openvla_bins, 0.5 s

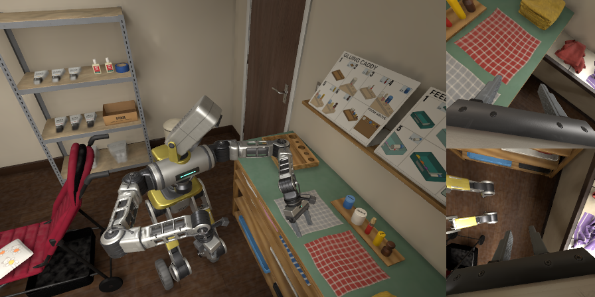R -51 395 1008, 10 73 68, 69 44 -58, 34. L 346 339 1115, 39 90 17, -71 42 -57, 75. Base. Camera 1093, 0 -80 -60

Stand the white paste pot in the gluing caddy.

128 128 128 128 128 128 79 127 128 128 128 128 128 174 183 131 147
